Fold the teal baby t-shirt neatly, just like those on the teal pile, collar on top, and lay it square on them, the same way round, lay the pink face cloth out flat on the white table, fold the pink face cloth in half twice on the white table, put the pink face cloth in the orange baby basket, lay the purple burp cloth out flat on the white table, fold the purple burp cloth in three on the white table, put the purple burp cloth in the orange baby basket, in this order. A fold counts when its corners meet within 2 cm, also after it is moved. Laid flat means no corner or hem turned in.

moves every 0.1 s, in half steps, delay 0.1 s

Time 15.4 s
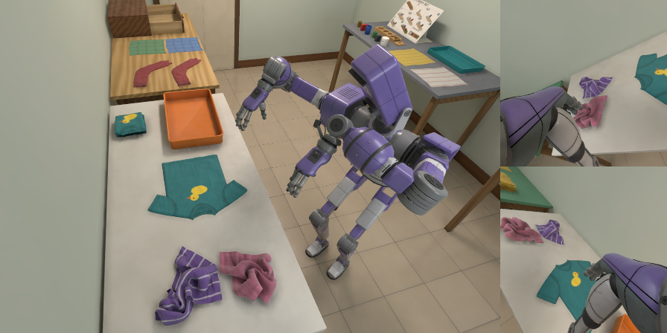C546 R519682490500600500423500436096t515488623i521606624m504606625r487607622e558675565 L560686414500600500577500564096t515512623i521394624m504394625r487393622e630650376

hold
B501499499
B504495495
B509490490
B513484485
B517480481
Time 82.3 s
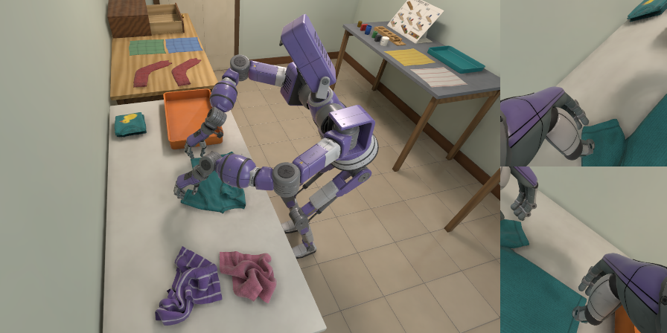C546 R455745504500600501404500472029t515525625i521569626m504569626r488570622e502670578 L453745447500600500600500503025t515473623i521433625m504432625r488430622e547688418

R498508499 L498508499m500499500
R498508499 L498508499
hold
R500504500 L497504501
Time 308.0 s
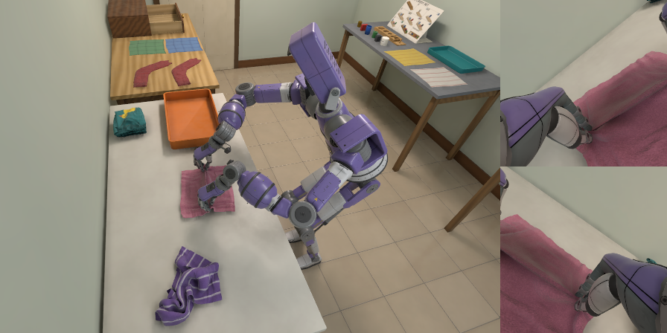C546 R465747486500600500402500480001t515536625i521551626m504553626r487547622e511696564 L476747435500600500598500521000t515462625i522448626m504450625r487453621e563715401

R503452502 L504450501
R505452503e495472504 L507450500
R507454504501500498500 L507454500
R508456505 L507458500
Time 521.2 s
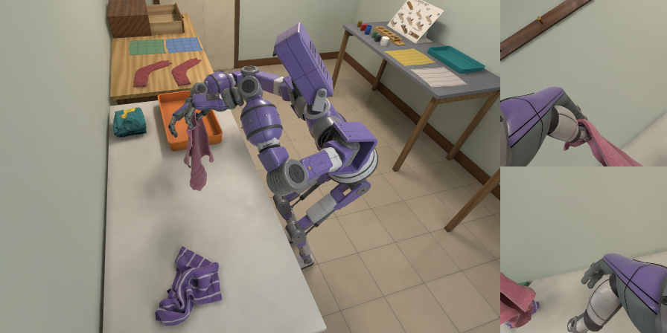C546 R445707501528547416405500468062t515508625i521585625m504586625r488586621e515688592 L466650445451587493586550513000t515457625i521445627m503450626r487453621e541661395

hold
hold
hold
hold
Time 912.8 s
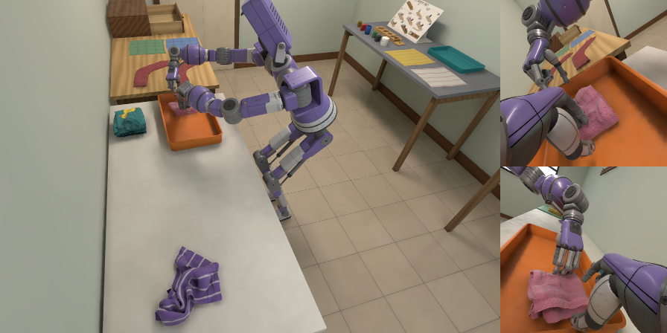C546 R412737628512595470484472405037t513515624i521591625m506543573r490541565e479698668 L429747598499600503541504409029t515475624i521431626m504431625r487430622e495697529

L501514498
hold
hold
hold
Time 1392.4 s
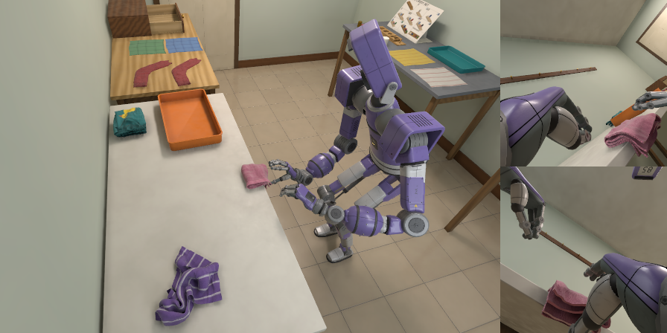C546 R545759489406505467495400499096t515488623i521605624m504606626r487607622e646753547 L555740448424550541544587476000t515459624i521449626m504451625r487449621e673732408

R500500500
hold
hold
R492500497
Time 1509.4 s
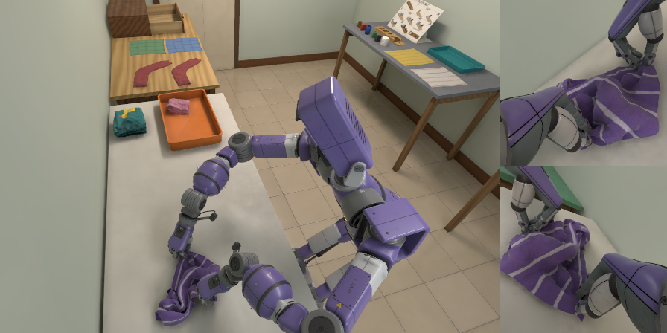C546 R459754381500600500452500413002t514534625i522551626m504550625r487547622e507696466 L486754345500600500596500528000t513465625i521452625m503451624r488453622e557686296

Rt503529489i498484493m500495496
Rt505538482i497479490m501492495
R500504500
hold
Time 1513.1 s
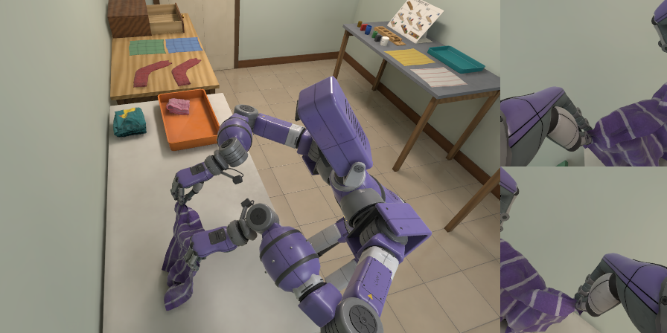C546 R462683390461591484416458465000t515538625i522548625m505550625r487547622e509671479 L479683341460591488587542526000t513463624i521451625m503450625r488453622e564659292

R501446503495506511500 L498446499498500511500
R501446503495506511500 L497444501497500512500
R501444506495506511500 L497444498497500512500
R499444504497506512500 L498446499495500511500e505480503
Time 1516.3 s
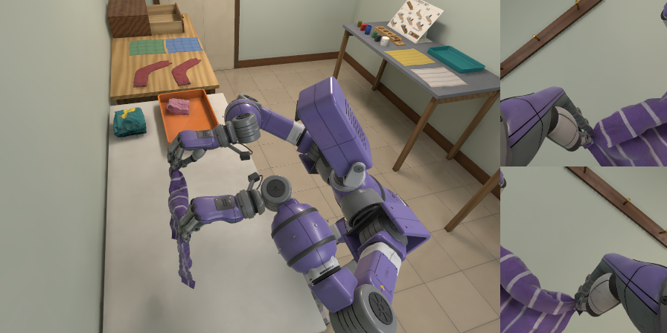C546 R462648391438576482427436478000t514538625i522548625m505550625r487547622e510657475 L477648341438577482573564522000t513463624i521451625m503450625r488453622e567648295

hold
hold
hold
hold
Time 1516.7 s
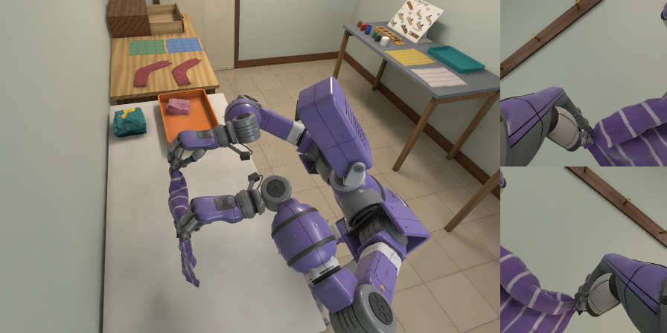C546 R462648391438576482427436478000t514538625i522548625m505550625r487547622e510657475 L477648341438577482573564522000t513463624i521451625m503450625r488453622e567648295

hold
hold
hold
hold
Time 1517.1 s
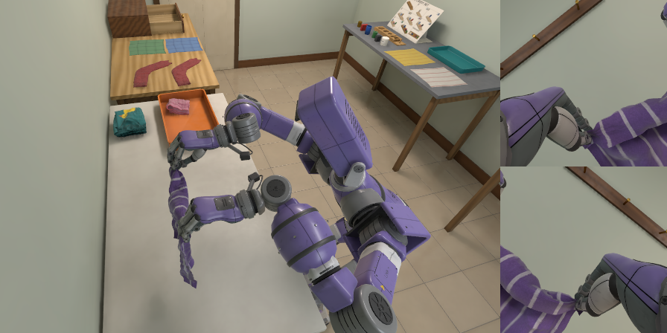C546 R462648391438576482427436478000t514538625i522548625m505550625r487547622e510657475 L477648341438577482573564522000t513463624i521451625m503450625r488453622e567648295

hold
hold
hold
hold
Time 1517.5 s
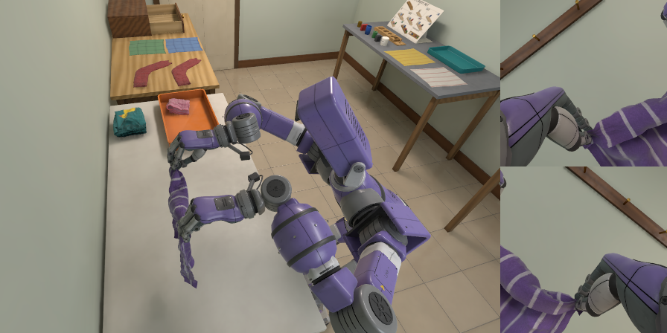C546 R462648391438576482427436478000t514538625i522548625m505550625r487547622e510657475 L477648341438577482573564522000t513463624i521451625m503450625r488453622e567648295

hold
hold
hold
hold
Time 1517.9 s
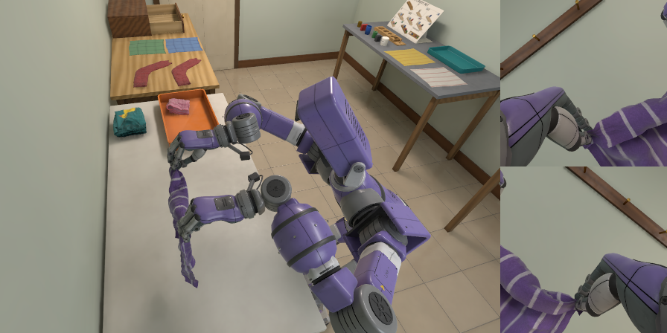C546 R462648391438576482427436478000t514538625i522548625m505550625r487547622e510657475 L477648341438577482573564522000t513463624i521451625m503450625r488453622e567648295

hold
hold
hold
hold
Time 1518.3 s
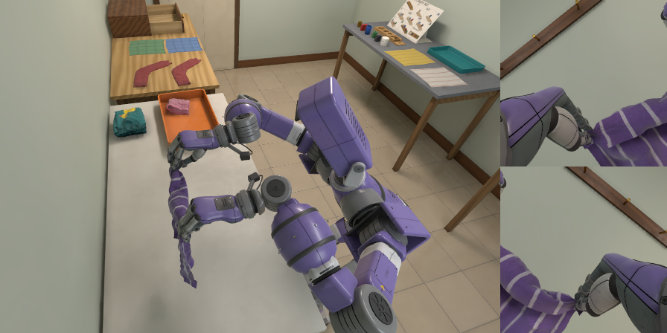C546 R462648391438576482427436478000t514538625i522548625m505550625r487547622e510657475 L477648341438577482573564522000t513463624i521451625m503450625r488453622e567648295

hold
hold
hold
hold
R492502497 L492500497
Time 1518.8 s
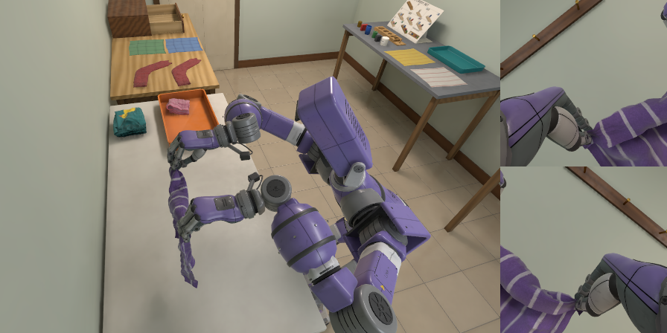C546 R462648391438576482427436478000t514538625i522548625m505550625r487547622e510657475 L477648341438577482573564522000t513463624i521451625m503450625r488453622e567648295

R483504496 L483502494
R471506493 L470506490
R462506492 L463508488
R453508488 L455510485
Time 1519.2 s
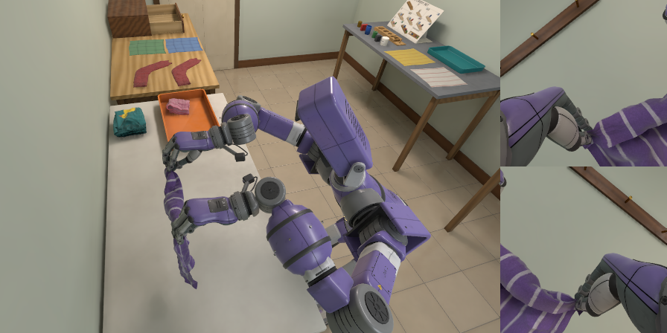C546 R458648390438577482427436478000t514538625i522548625m505550625r487547622e509658474 L473648339438577482573564522000t513463624i521451625m503450625r488453622e566648295

R446510488499500502500 L450510482499500502500e486506507
R444510487 L447510480
R447510487499500504500e494506484 L447510480
R447510487e493506481 L445510481499500502500
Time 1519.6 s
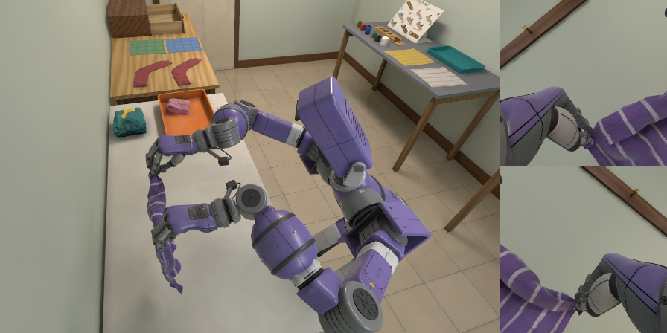C546 R447650388438576482427435478000t514538625i522548625m505550625r487547622e508660471 L462650335438576481573565522000t513463624i521451625m503450625r488453622e562650297

R444510487e492506476 L447510482499500504500
R444510487e494504477 L447512482
R447510487499500502500 L448510481
R451508487 L452508483499500502500
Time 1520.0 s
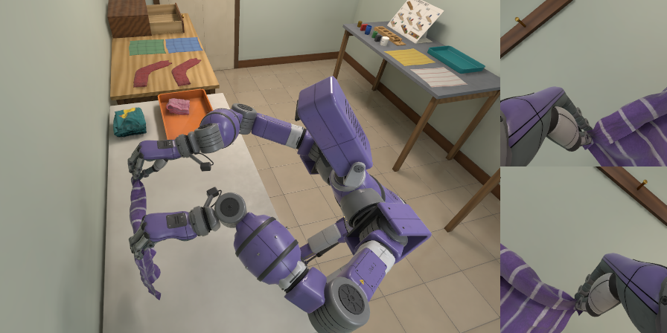C546 R435653385437576482428435478000t514538625i522548625m505550625r487547622e506661466 L451653332437575481572566522000t513463624i521451625m503450625r488453622e557652300

R458508492498500503500 L459506485
R467506493 L469504489
R477504495 L479504491
L489502495499500502500
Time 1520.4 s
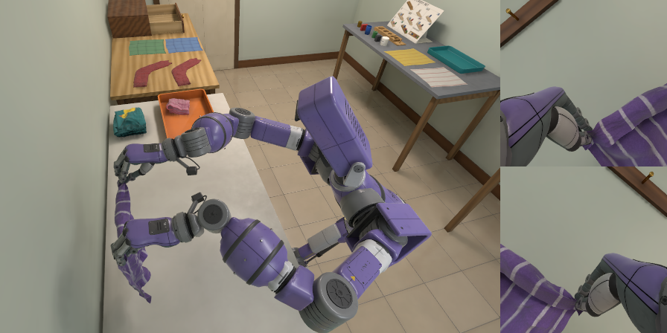C546 R427654383436575481429433479000t514538625i522548625m505550625r487547622e505663462 L443654329437575481572566522000t513463624i521451625m503450625r488453622e553654303

R497500501
hold
hold
hold
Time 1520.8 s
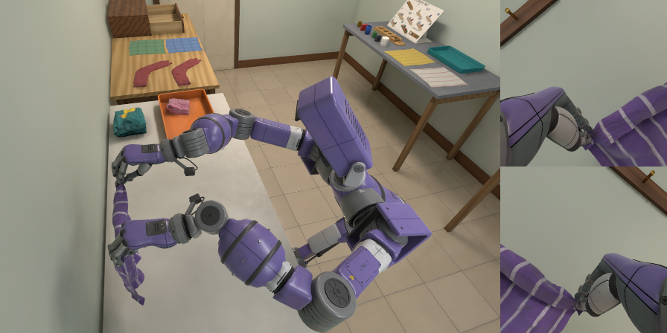C546 R426654383436574481429433479000t514538625i522548625m505550625r487547622e505663461 L442654328436575481572567521000t513463624i521451625m503450625r488453622e552654304

hold
hold
hold
hold
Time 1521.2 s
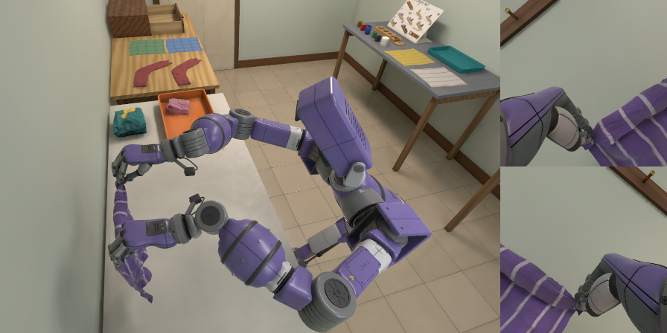C546 R426654383436574481429433479000t514538625i522548625m505550625r487547622e505663461 L442654328436575481572567521000t513463624i521451625m503450625r488453622e552654304

hold
hold
hold
hold
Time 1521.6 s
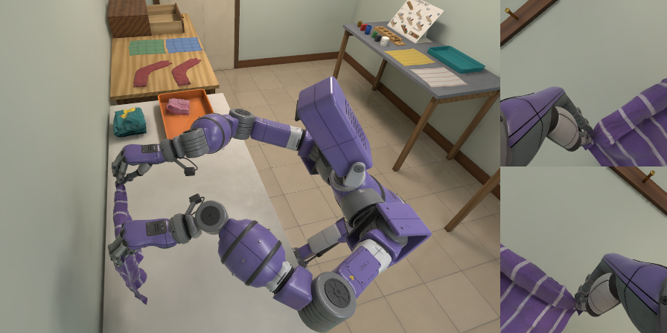C546 R426654383436574481429433479000t514538625i522548625m505550625r487547622e505663461 L442654328436575481572567521000t513463624i521451625m503450625r488453622e552654304

hold
hold
hold
hold
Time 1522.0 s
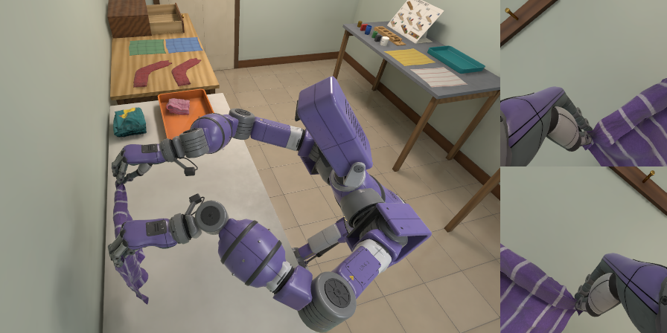C546 R426654383436574481429433479000t514538625i522548625m505550625r487547622e505663461 L442654328436575481572567521000t513463624i521451625m503450625r488453622e552654304

hold
hold
R500506500 L500508500
R500516500 L500516500
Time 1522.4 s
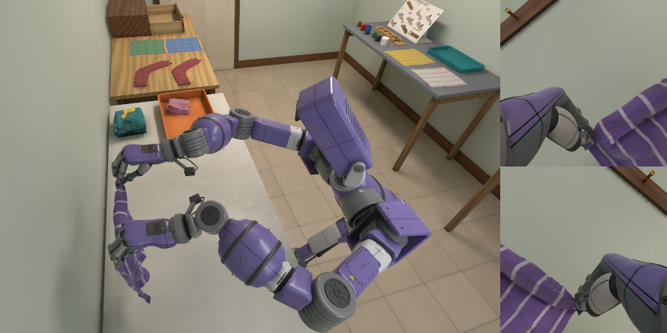C546 R426654383436574481429433479000t514538625i522548625m505550625r487547622e505663461 L442654328436575481572567521000t513463624i521451625m503450625r488453622e552654304

R500528500 L500528500e505510492
R501534503 L503536499502502501500e508510488
R504542505 L504542501e506518487
R508544503 L507546500e507524485
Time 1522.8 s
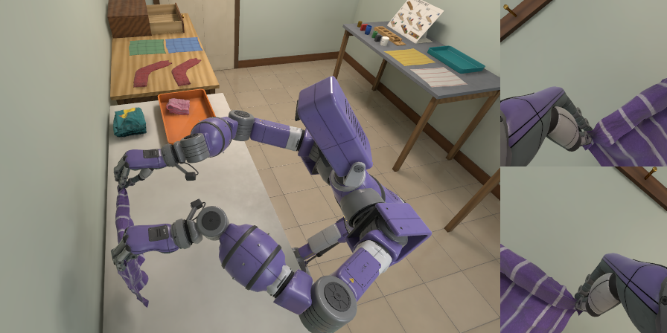C546 R426660383436574481429433479000t514538625i522548625m505550625r487547622e505666462 L442660328436574481571567521000t513463624i521451625m503450625r488453622e553656302

R512542503 L512540503
R517540506501500498500 L518540505
R526536507 L526534507
R534532510501500498500 L534532510499500497500
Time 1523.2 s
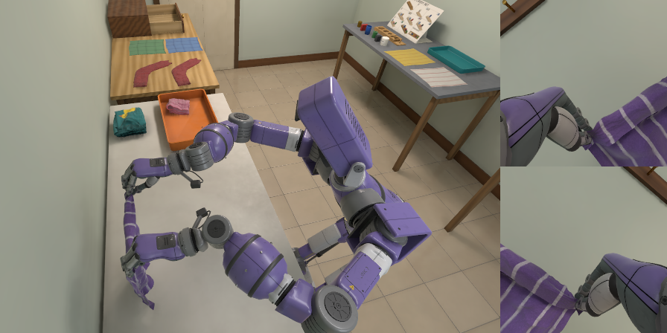C546 R429669384436575481428434479000t514538625i522548625m505550625r487547622e505671465 L445669329436574482571567521000t513463624i521451625m503450625r488453622e555661300

R540532512501500496500e508510532 L540530512501500496500
R542530513501500496500e507506526 L542530513
R540530512501500496500e506508523 L540532512501500496500
R539532513 L540534512501500496500
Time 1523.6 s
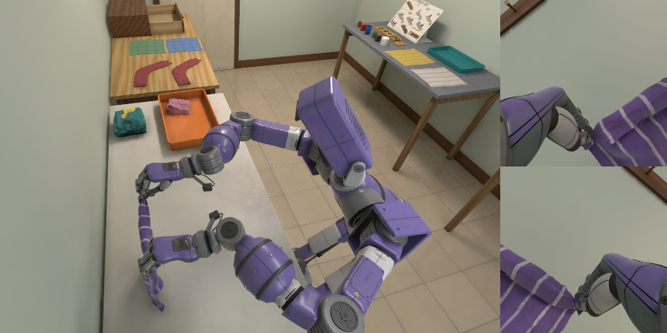C546 R437675387438576481427435478000t514538625i522548625m505550625r487547622e506673471 L453675332437576482573565521000t513463624i521451625m503450625r488453622e558664296

R536530511502500497500 L537530510501500496500e516506487
R536532511501500496500 L536530511502500497500e515502488
R536530511502500494500 L534530510501500496500
R536532511 L536532511502500494500
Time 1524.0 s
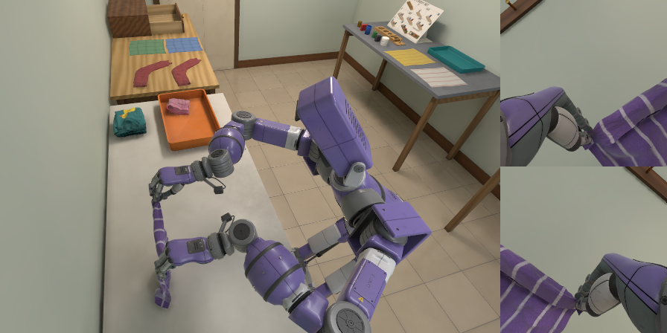C546 R445682389440578482426437478000t514538625i522548625m505550625r487547622e508676475 L461682334439577483574563522000t513463624i521451625m503450625r488453622e561665293

R532528509502500497500 L532530509
R528524509502500497500 L529524507502500497500
R523518505501500496500 L520518506
R514512504 L514512504499500497500
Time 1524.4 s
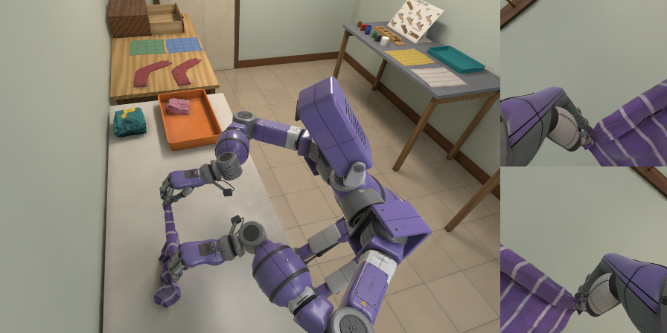C546 R452687391442579483424439477000t514538625i522548625m505550625r487547622e509679479 L468687336441579483576561522000t513463624i521451625m503450625r488453622e564668291

R506506502 L508508503
R502502501 L504502501501500498500
L500500500
hold
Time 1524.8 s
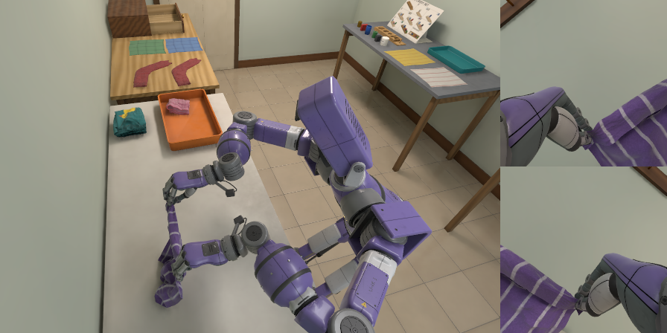C546 R453689391442580483423440477000t514538625i522548625m505550625r487547622e509679480 L469689336442580483577560523000t513463624i521451625m503450625r488453622e564668291

R500500500
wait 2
R498500499 L498500499
R497500498 L497500498 B498500500
R494500498 L494500498 B497500500
R494500498 L494500498 B496500500
